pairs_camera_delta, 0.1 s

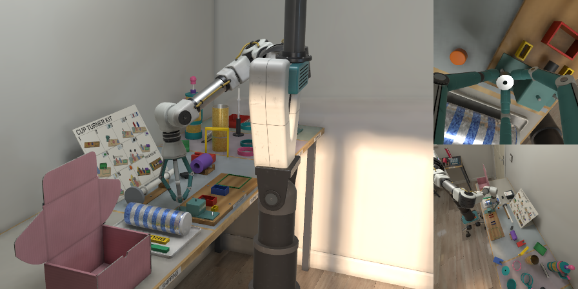R -125 183 2145, 11 96 24, 91 0 -42, 21, tips 0 -17 199, 12 7 199, -16 9 199. Base. Camera 869, 0 -96 -30

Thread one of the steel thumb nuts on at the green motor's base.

position x=-2 y=+3 z=+2 rotation rx=+0.0 ry=+0.0 rz=+0.0 grip=-15 thumb thumb_x=+0 thumb_y=+8 thumb_z=-3 index index_x=-12 index_y=-6 index_z=-4 middle middle_x=+12 middle_y=-6 middle_z=-4 | base forward=+0 left=+0 turn_left=+0.0
